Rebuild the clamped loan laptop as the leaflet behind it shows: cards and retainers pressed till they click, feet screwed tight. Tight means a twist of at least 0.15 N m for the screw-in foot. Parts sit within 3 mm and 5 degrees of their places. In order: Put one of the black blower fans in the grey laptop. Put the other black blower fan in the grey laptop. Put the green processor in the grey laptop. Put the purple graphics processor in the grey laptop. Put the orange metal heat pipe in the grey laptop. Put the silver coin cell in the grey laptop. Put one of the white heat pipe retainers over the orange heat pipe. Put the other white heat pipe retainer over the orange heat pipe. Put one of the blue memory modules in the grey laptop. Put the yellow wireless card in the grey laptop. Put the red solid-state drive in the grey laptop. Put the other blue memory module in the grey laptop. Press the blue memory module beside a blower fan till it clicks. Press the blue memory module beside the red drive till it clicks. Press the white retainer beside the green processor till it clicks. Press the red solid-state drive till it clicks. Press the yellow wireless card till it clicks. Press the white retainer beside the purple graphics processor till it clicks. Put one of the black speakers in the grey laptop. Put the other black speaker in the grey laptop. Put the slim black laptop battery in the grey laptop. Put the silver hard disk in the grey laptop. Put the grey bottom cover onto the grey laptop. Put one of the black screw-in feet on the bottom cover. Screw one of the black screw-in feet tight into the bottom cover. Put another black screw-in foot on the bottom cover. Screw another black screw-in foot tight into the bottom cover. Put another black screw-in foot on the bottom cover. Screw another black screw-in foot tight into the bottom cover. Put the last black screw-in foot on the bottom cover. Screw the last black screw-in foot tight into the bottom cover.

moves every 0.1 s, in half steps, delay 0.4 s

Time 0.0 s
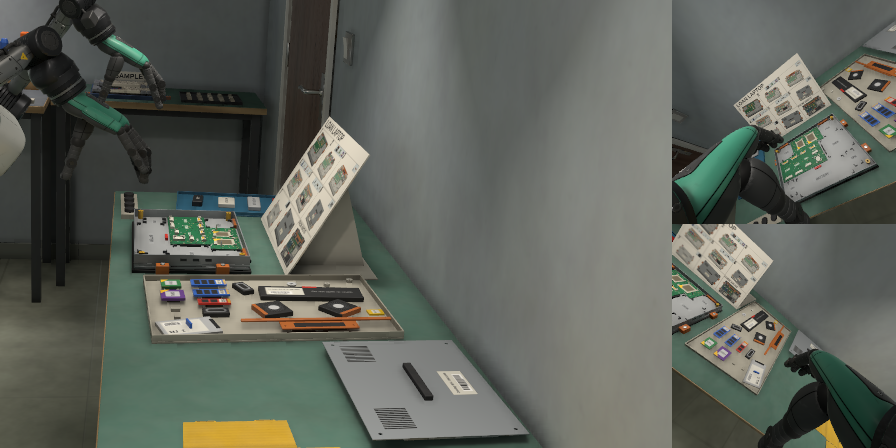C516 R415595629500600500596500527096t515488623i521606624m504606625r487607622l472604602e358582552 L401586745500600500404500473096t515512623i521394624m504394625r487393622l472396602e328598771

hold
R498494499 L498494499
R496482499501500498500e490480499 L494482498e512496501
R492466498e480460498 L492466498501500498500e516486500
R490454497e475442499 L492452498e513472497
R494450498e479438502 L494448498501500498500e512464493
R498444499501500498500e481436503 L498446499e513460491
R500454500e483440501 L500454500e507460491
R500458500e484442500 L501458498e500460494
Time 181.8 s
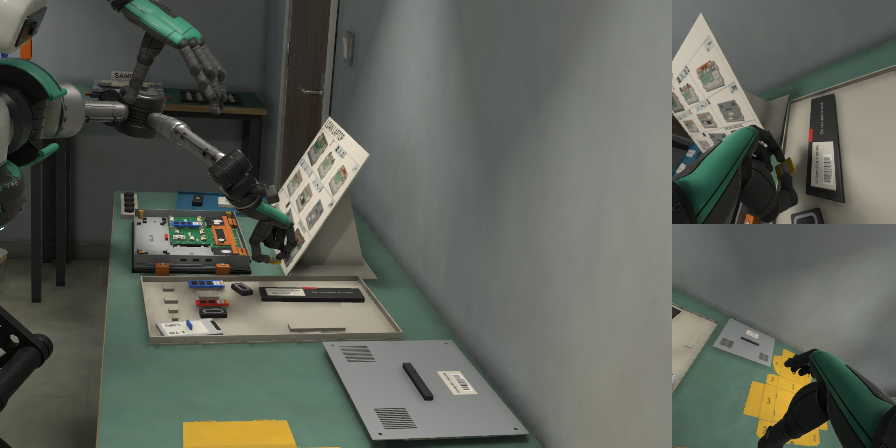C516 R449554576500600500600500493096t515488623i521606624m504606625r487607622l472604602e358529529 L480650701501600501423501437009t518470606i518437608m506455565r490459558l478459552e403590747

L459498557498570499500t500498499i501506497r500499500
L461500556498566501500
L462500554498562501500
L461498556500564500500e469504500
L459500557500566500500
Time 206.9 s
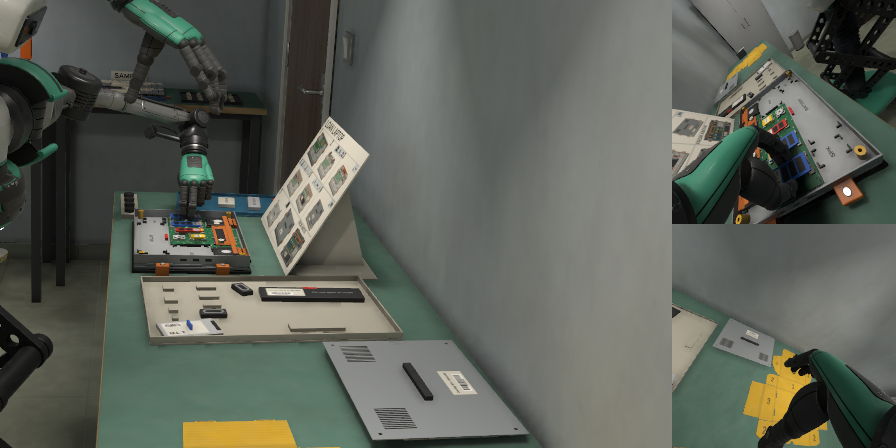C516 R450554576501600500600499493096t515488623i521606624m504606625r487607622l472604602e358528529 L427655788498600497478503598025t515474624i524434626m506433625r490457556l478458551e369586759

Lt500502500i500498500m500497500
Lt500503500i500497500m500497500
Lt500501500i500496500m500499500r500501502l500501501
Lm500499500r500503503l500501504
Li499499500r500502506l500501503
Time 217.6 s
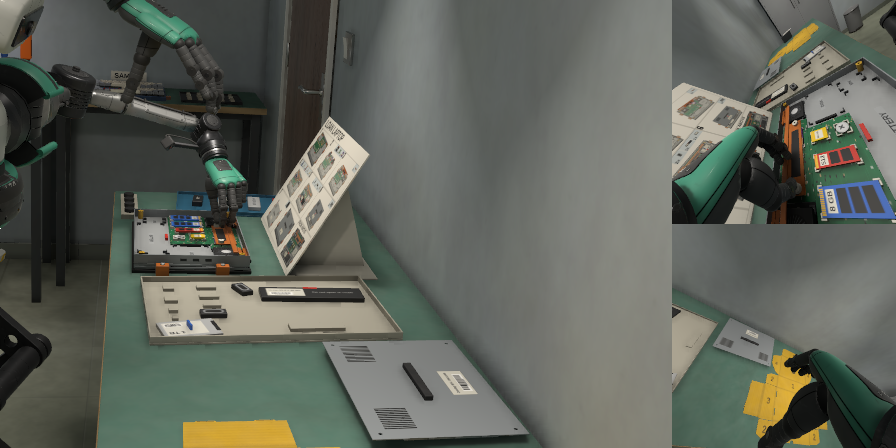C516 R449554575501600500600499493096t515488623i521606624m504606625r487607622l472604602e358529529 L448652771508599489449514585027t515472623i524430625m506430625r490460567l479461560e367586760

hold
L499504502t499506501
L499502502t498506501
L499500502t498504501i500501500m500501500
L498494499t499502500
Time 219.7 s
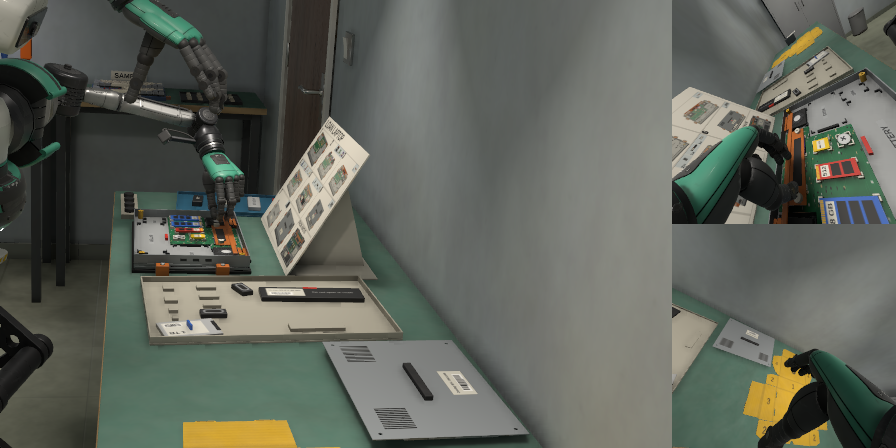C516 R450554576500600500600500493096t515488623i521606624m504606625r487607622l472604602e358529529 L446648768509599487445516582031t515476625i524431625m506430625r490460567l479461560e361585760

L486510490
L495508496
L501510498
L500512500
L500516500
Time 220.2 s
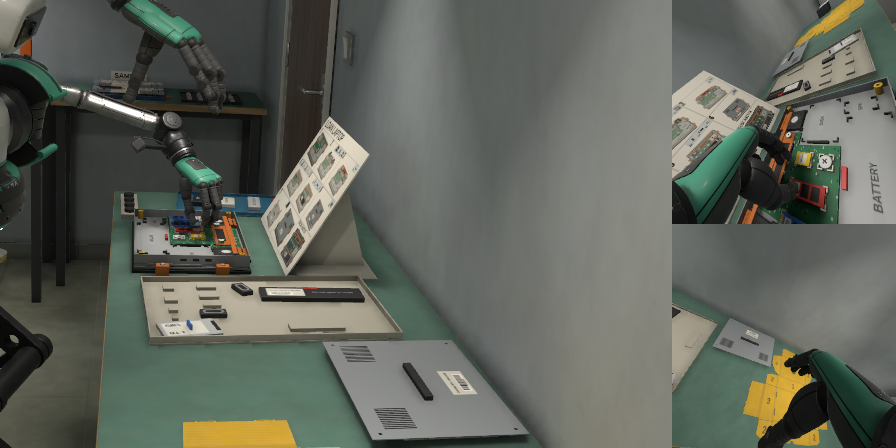C516 R449554576501600500600499493096t515488623i521606624m504606625r487607622l472604602e358529529 L437650761512599490424515563031t515476625i524431625m506430625r490460567l479461560e341581757

L500520500
L500528500
L500532500
L500534500
L501536498t501502501
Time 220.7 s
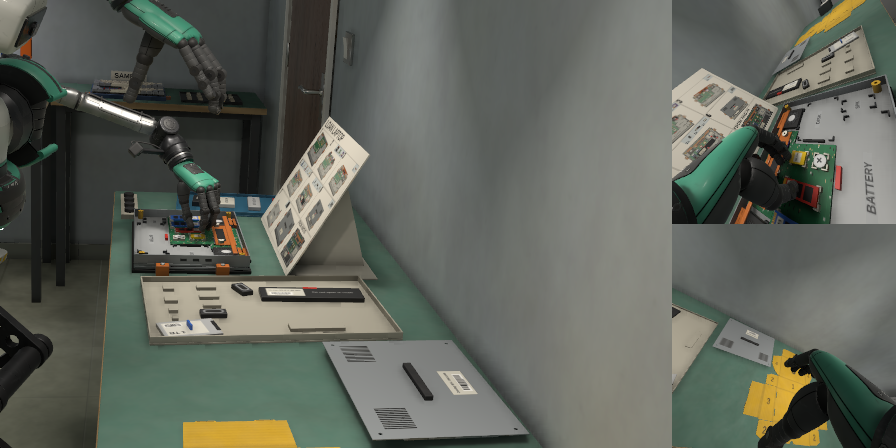C516 R449554576501600500600499493096t515488623i521606624m504606625r487607622l472604602e358529529 L437652761512599490424516563030t515475624i524431625m506430625r490460567l479461560e341581757

L502538499t501503501
hold
L505504504500500500500t501505502i500499500m500499500
L505504504t501506502
Lt501507502
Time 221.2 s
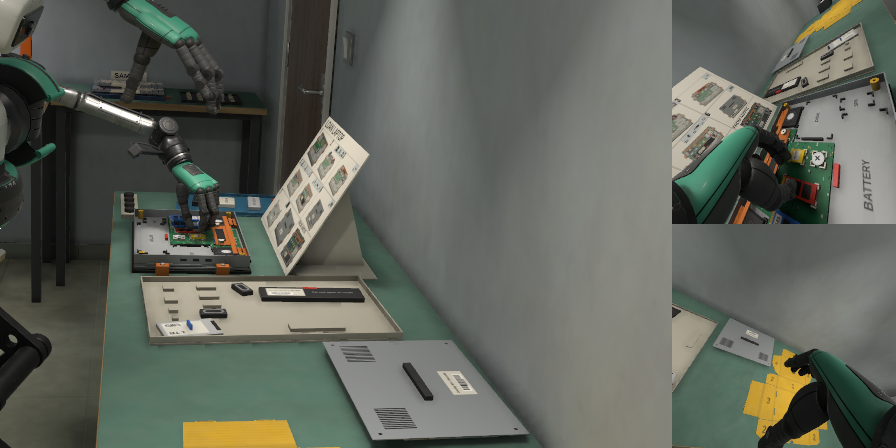C516 R449554575501600500600499493096t515488623i521606624m504606625r487607622l472604602e358529529 L436653761512599492423514563028t514473623i524431625m506430625r490460567l479461560e342581757

hold
Lt498504501
R501500502 L499506502498500499500t498504501
L499506502
L499504502
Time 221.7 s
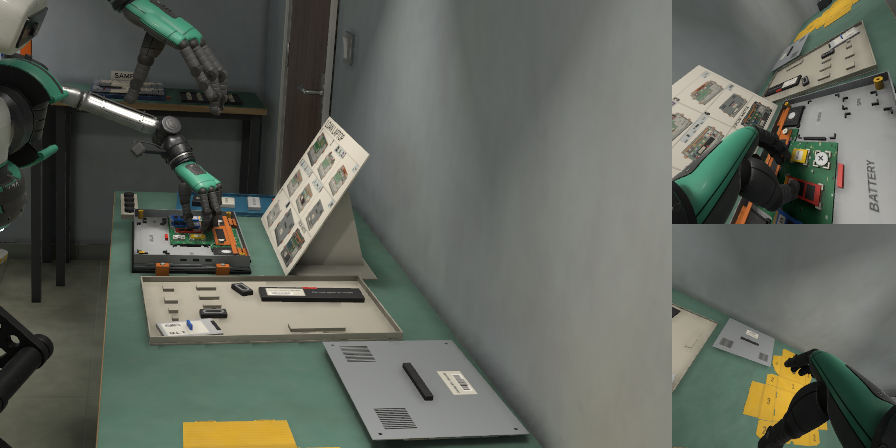C516 R450554576500600500600500493096t515488623i521606624m504606625r487607622l472604602e358529529 L437653761511599492423513563032t517476624i524430625m506430625r490460567l479461560e342581757

L498502501t498505500
L498500501t498504500i500501500m500501500
L498496501
L498486499499502498500
L499482498t500498500
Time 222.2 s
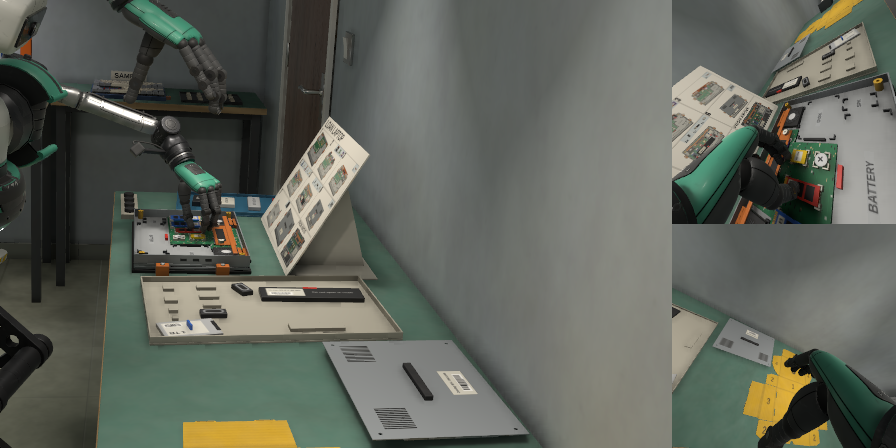C516 R449554576501600500600499493096t515488623i521606624m504606625r487607622l472604602e358529529 L437653761511599492423514562032t516476625i524430625m506430625r490460567l479461560e342581757

L499484496499502498500t500497500
Lt501496500
L500496500
hold
hold
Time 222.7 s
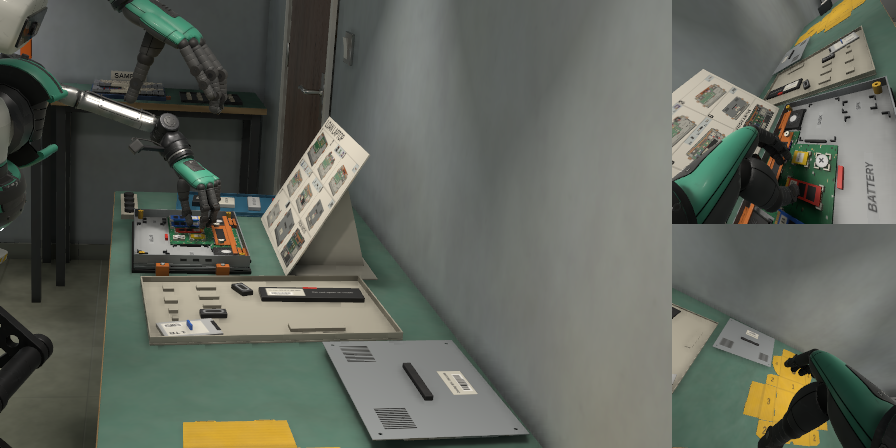C516 R450554576501600500600499493096t515488623i521606624m504606625r487607622l472604602e358529529 L437651761512599491424515563034t514480625i524431625m506430625r490460567l479461560e340581756

hold
L504500493
L509500482
L517502468
L524504459
L523506461500498500500
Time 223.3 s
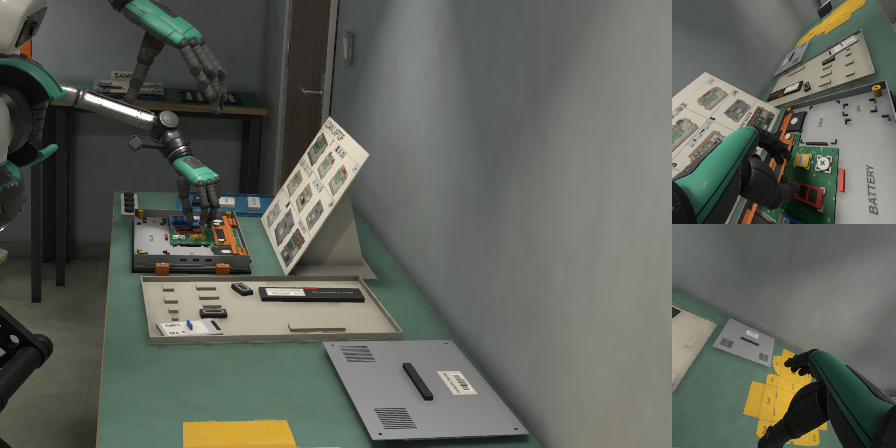C516 R450554576501600500600499493096t515488623i521606624m504606625r487607622l472604602e358529529 L437649761513599491424516563030t515476625i524431625m506430625r490460567l479461560e340581756

L517508468
L510508480
L505506491
L501508498
L500512500
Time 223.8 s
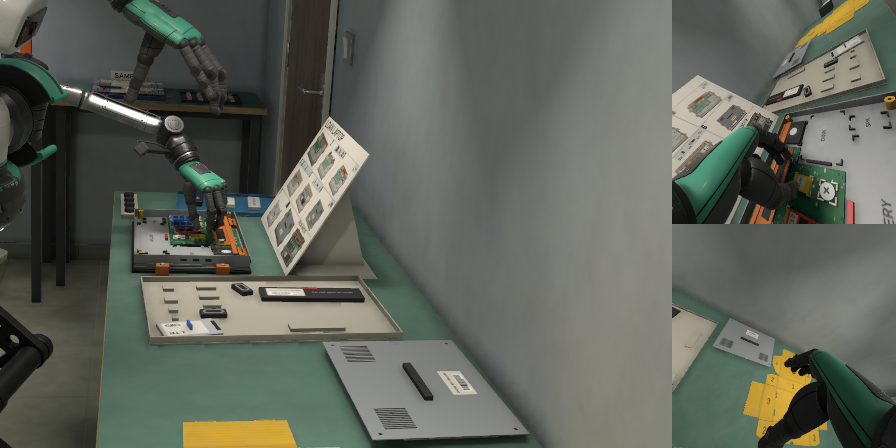C516 R450554576501600500600499493096t515488623i521606624m504606625r487607622l472604602e358529529 L442650752513599491424516563030t515476625i524431625m506430625r490460567l479461560e342580757

L500516500
L500520500
L500528500t499500500
L500534500t499501500
R505502504 L500536500
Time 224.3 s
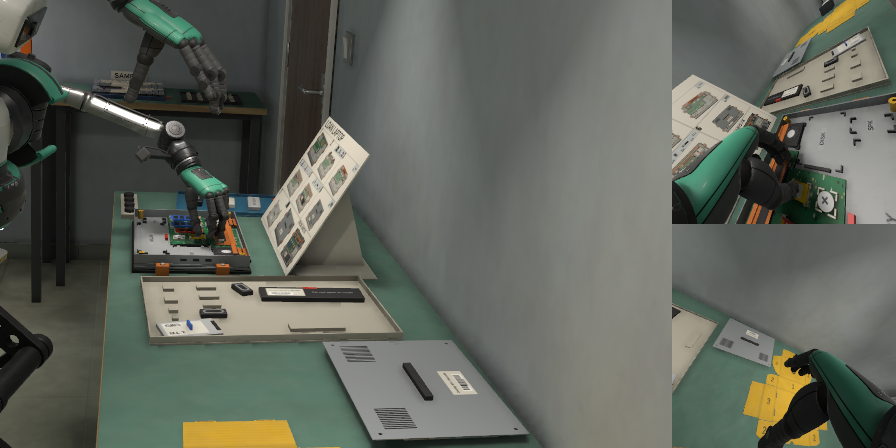C516 R449554576501600500600499493096t515488623i521606624m504606625r487607622l472604602e358529529 L443652750513599491424516563030t516475625i524431625m506430625r490460567l479461560e343580757

L500538500t499502500
Lt499503501
L502536499t498504502
Lt498505503
L503534497t498506503
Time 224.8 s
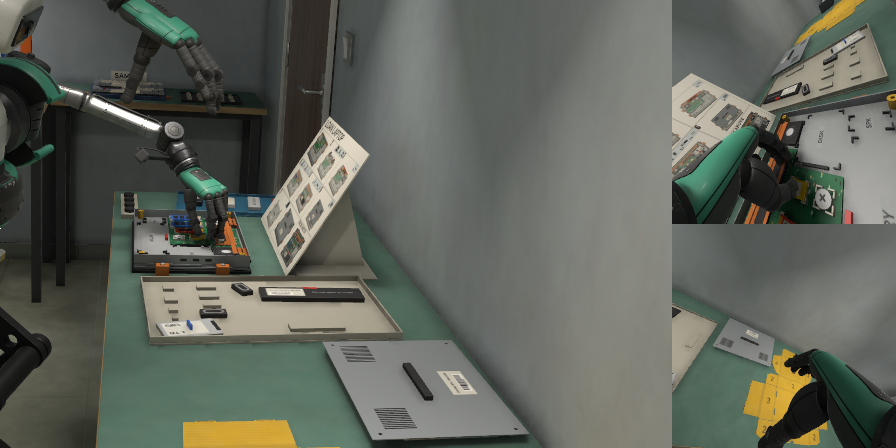C516 R448554575501600500600499493096t515488623i521606624m504606625r487607622l472604602e358529529 L442653750513599492423515562028t516473623i524431625m506430625r490460567l479461560e344580757

L503524497
L502510499496502499500t498506502
L502496499t498506502
L502484501
L499478502t498504501
L498480499t501498499
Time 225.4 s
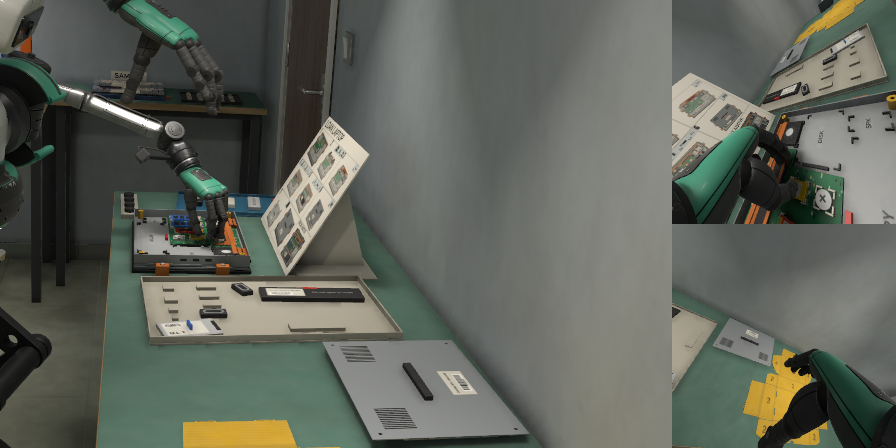C516 R449554575501600500600499493096t515488623i521606624m504606625r487607622l472604602e358529529 L442653750512599492423514563029t515474624i524431625m506430625r490460567l479461560e344580757

Lt501496499
hold
hold
hold
Lt501500500
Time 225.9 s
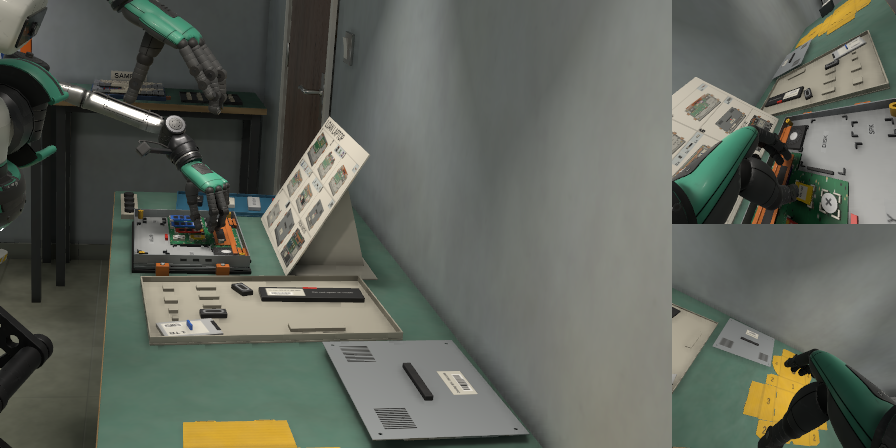C516 R449554576501600500600499493096t515488623i521606624m504606625r487607622l472604602e358529529 L443650750512599491424515563034t514479626i524431625m506430625r490460567l479461560e343580757

hold
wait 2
L507500496
L515500492500496500500
L527500487500484500500
L536502483500470500500
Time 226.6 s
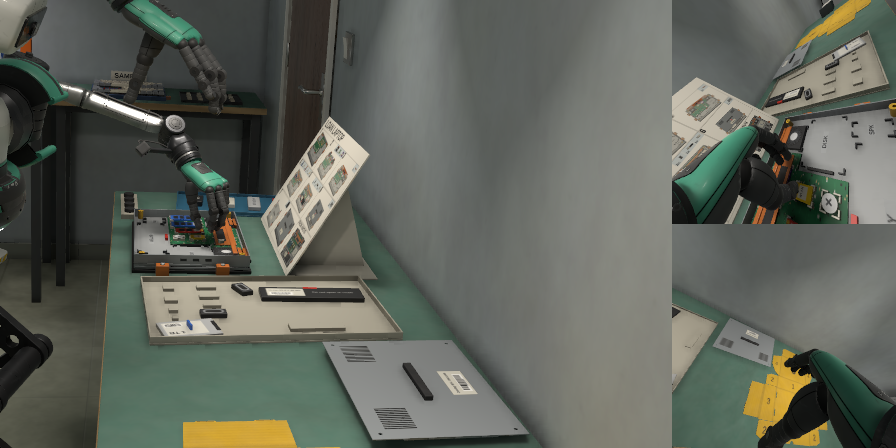C516 R449554576501600500600499493096t515488623i521606624m504606625r487607622l472604602e358529529 L443649750512599490424516563031t515476625i524431625m506430625r490460567l479461560e343580757

L541502480502460501500
L542500476502458501500
L539498478501470498500
L532500482499484498500
L519502491
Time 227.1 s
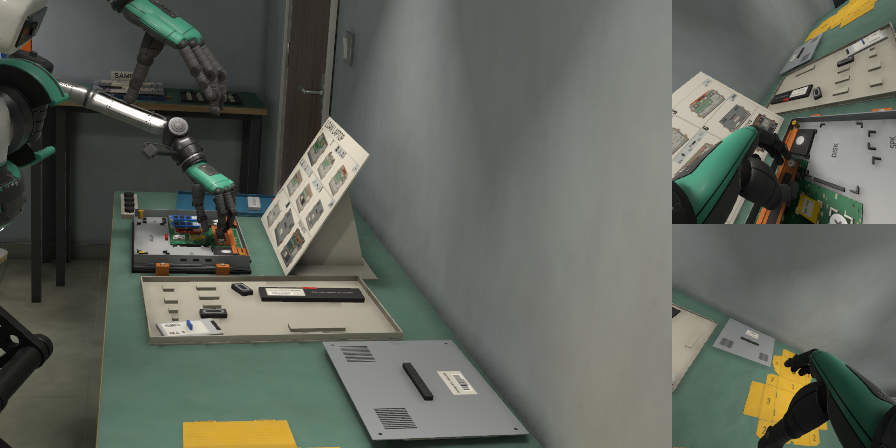C516 R449554576501600500600499493096t515488623i521606624m504606625r487607622l472604602e358529529 L448650748513599492417516554031t515476625i524431625m506430625r490460567l479461560e345579758

L509504496500498500500
L502506501
L500510500
L500514500
L498520499
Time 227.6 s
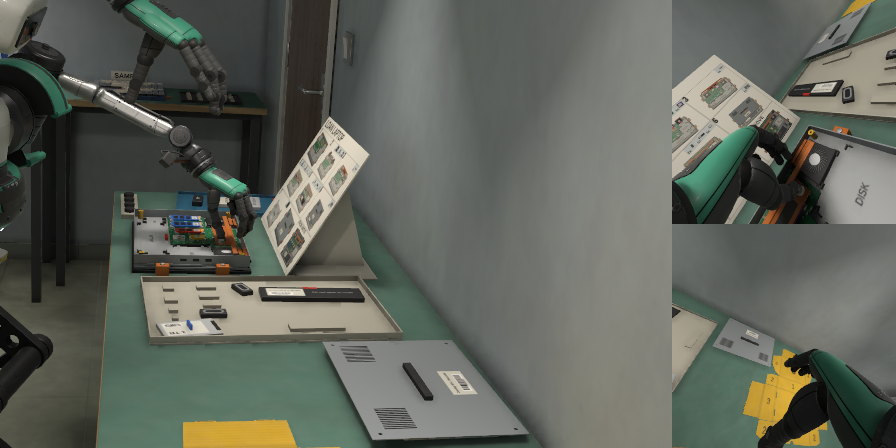C516 R450554576501600500600499493096t515488623i521606624m504606625r487607622l472604602e358529529 L457650743515599495407516534031t515476625i524431625m506430625r490460567l479461560e351575758

L498528499t499500500
L500532500t499500500
L500536500
L502538499
Lt499503501
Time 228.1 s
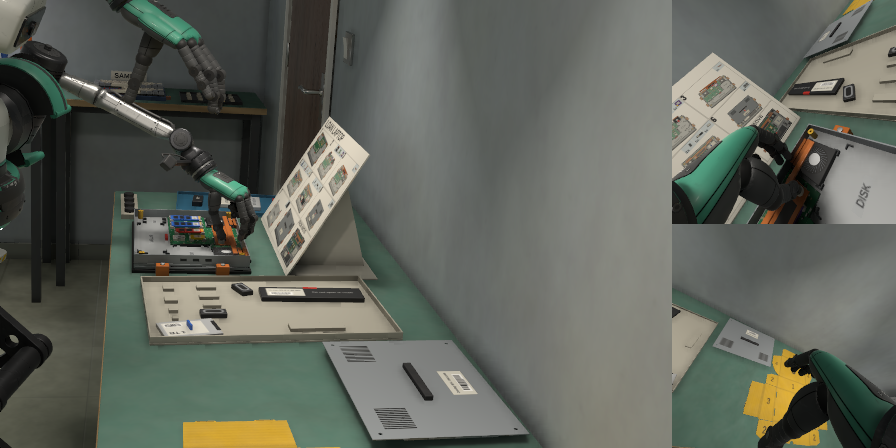C516 R449554576501600500600499493096t515488623i521606624m504606625r487607622l472604602e358529529 L457651743515599496407516533030t516475624i524431625m506430625r490460567l479461560e352575758

Lt498503501
Lt498504502
L502534499
L502524499t498504502
L504510499t498505502
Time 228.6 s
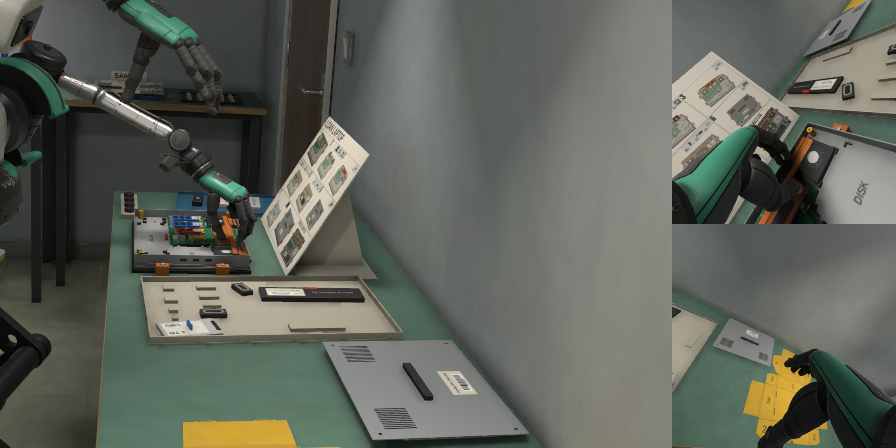C516 R448554575501600500600499493096t515488623i521606624m504606625r487607622l472604602e358529529 L457652743515599496407515533028t516473623i524431625m506430625r490460567l479461560e352575759

L504496499t498506502
L502484499
L501478498t498504501
L499480498t500499500
L498490499t501497499
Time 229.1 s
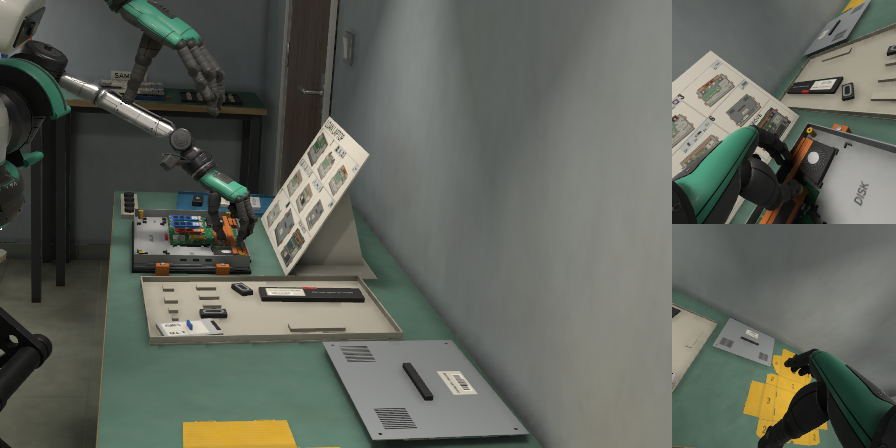C516 R449554576501600500600499493096t515488623i521606624m504606625r487607622l472604602e358529529 L457651743514599496407514533030t515475624i524431625m506430625r490460567l479461560e352575758

hold
hold
hold
hold
hold
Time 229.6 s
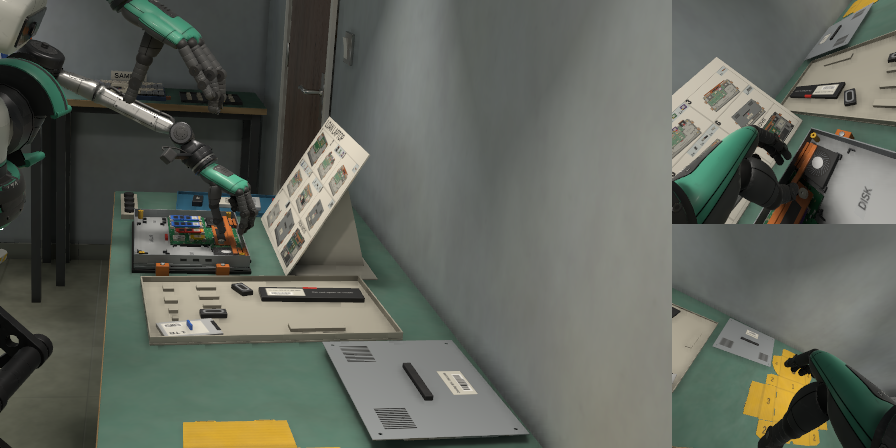C516 R449554576501600500600499493096t515488623i521606624m504606625r487607622l472604602e358529529 L457648743515599496407515533032t514478625i524431625m506430625r490460567l479461560e350574758

L500496500
L500492500
L500492500
L500494500
hold
hold
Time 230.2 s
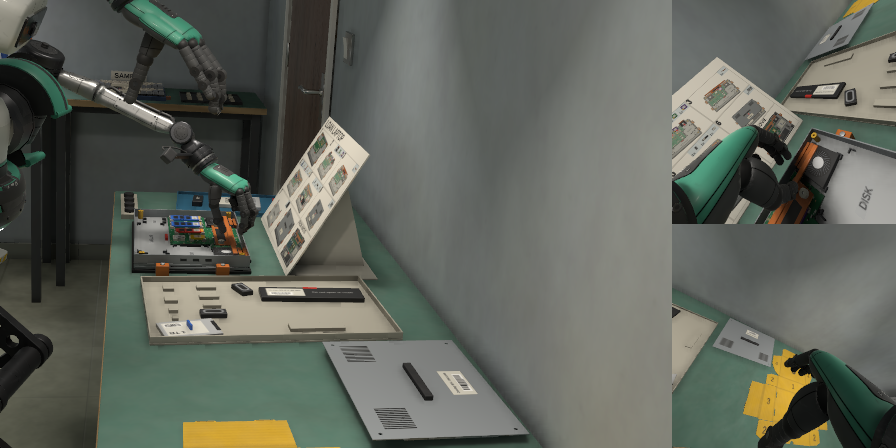C516 R449554576501600500600499493096t515488623i521606624m504606625r487607622l472604602e358529529 L457647743515599496407515533030t515476625i524431625m506430625r490460567l479461560e350574758

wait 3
B501497500
B503489501
B506477501
B509465501
L501494490 B511454500
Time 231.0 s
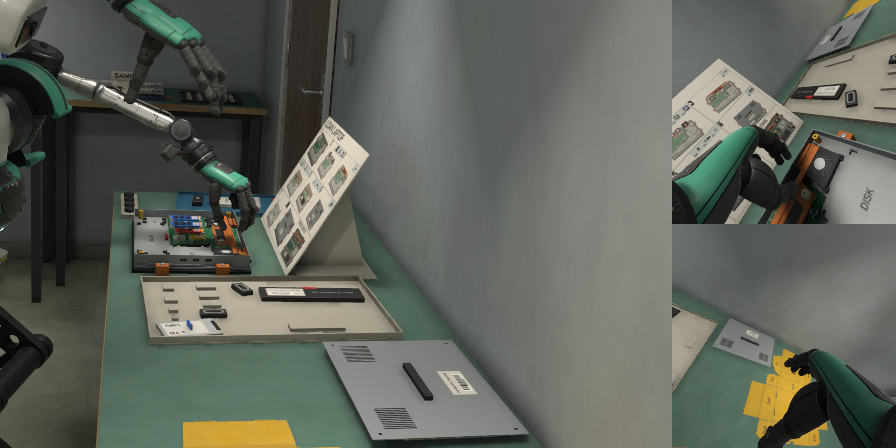C516 R449554576501600500600499493096t515488623i521606624m504606625r487607622l472604602e358529529 L457646743515599496407516533030t515476625i524431625m506430625r490460567l479461560e350574758

B513446500
B515441501
B517438501
B517438501
B516440501
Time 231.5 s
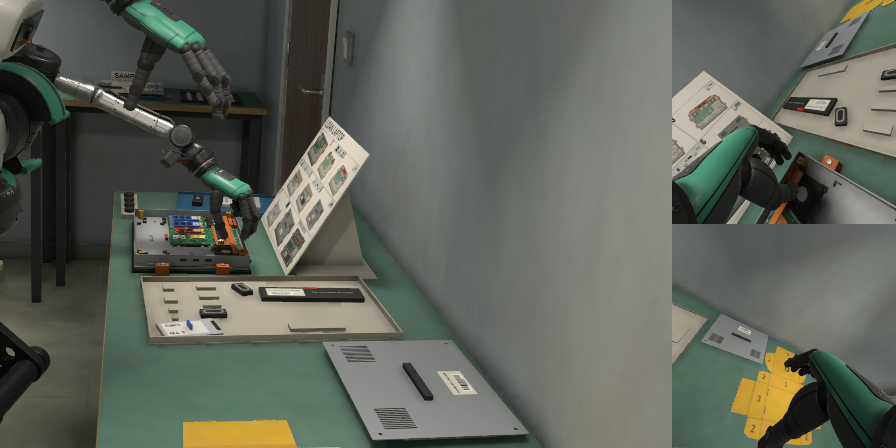C516 R453554560501600500600499493096t515488623i521606624m504606625r487607622l472604602e361529514 L460646726515599495407516533031t515476625i524431625m506430625r490460567l479461560e352574744

B514444501
B512450501
B510459501
B508470500
B505483500
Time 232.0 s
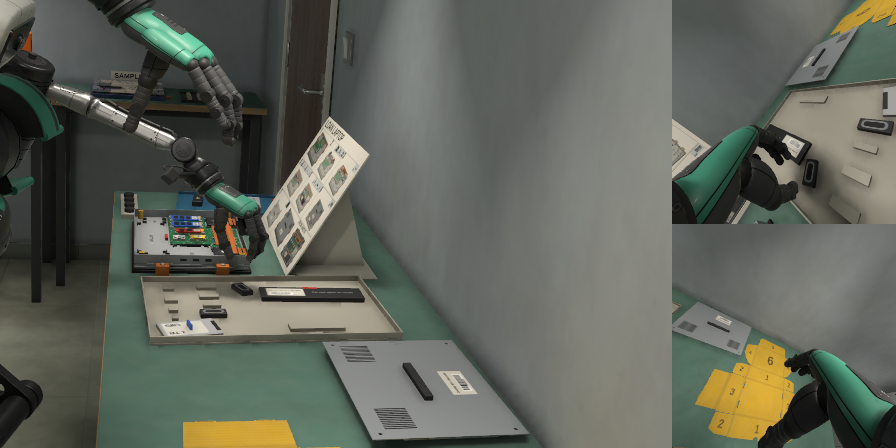C516 R460554526500600500600500494096t515488623i521606624m504606625r487607622l472604602e368529481 L466646693515599496407515533031t515476625i524431625m506430625r490460567l479461560e358574711

hold
hold
hold
hold
hold
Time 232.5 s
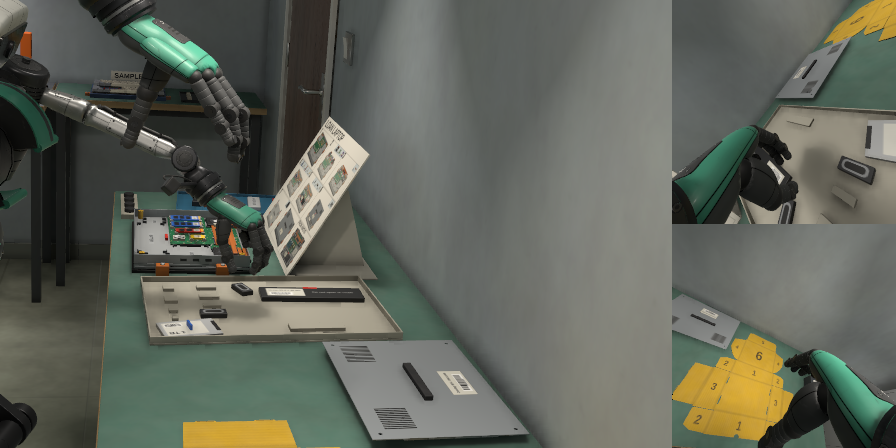C516 R463554508500600501600500494096t515488623i521606624m504606625r487607622l472604602e372529461 L469646676515599496407515532031t515476625i524431625m506430625r490460567l479461560e361574691

hold
hold
hold
hold
hold
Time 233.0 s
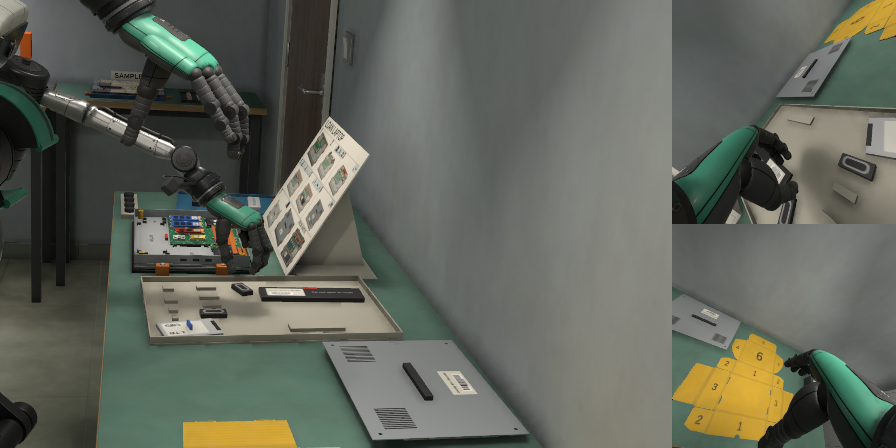C516 R462554510501600500600499494096t515488623i521606624m504606625r487607622l472604602e372529462 L469646677515599496407515532031t515476625i524431625m506430625r490460567l479461560e361574691

L496500493500498500500t500499500m500501500
L493502488500492500500
L492504485501480502500
L492504485501470502500
L492504483499466502500e499478496
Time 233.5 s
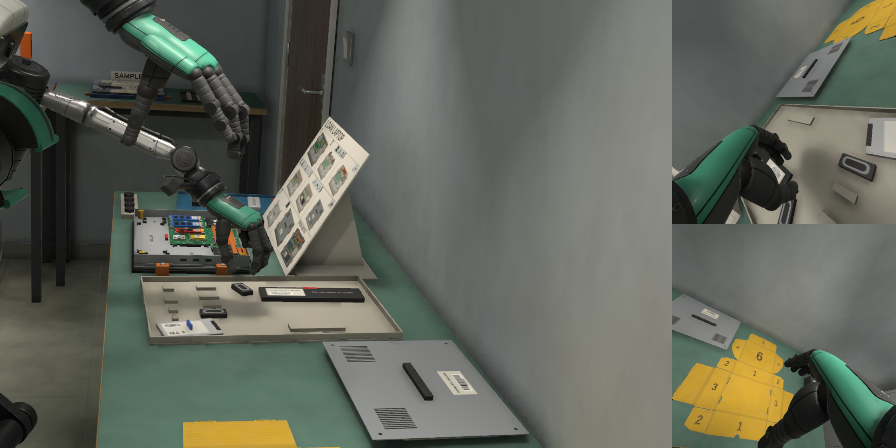C516 R462554510501600500600499494096t515488623i521606624m504606625r487607622l472604602e372529462 L469646677515599496407516532031t515476625i524431625m506430625r490460567l479461560e361574691

L492502483499462502500e487514501
L494502486499458502500e480538505
L495502488499456502500e490542506
L494504486499444502500e509538507
L491504479499424504500
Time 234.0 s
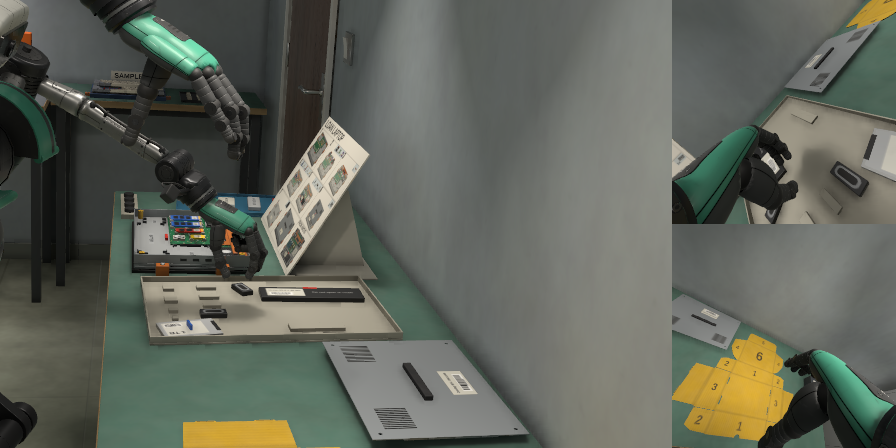C516 R463554510501600500600499494096t515488623i521606624m504606625r487607622l472604602e372529462 L467647673514599500401514510029t515475625i524431625m506431625r490460567l479461560e361567690

L492504477499412504500
L492504477499408504500
L492506477499408504500
L490508476496410505500
L488508478496410505500
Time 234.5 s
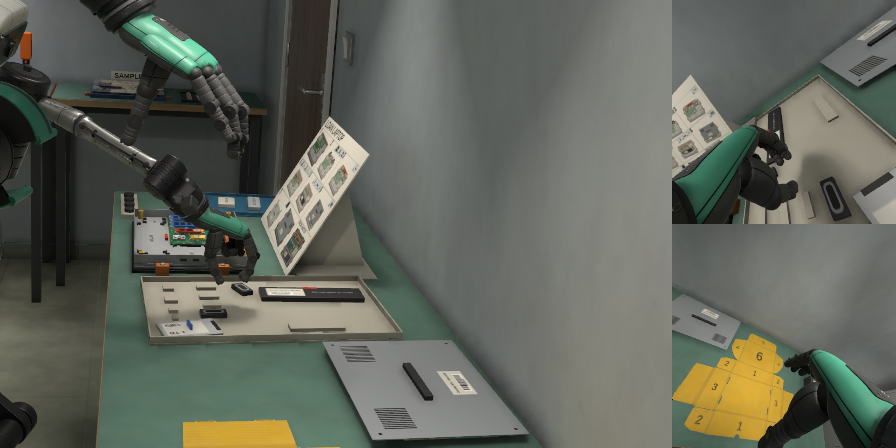C516 R462554510501600500600499494096t515488623i521606624m504606625r487607622l472604602e372529462 L465648669511599504407512465029t515475625i524431625m506431625r490460567l479461560e362577691

L488508476496410505500
L488510476495416503500e588524477
L488514478495428503500e569516476
L489514480497446503500e549506483
L488516482497464503500e533502486
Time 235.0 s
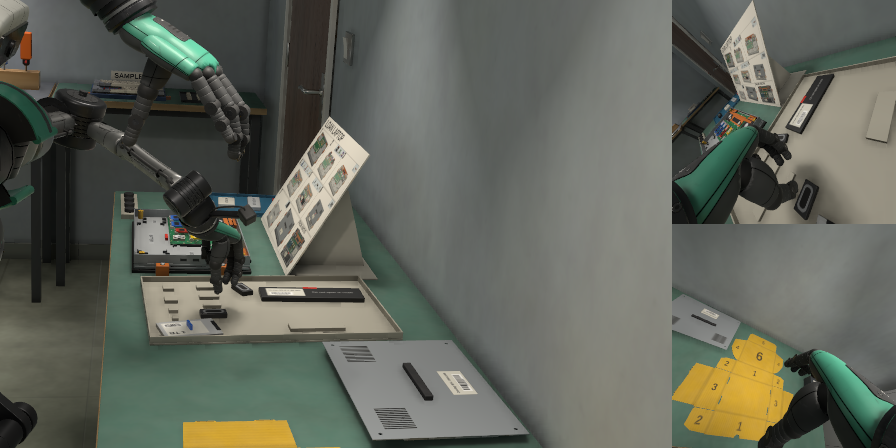C516 R463554510501600500600499494096t515488623i521606624m504606625r487607622l472604602e372529462 L462649663504600507472508404029t515475625i524431625m506431625r490460567l479461560e388587692

L493514488498480501500e516500494
L498512493e509500496
L499508498
hold
hold
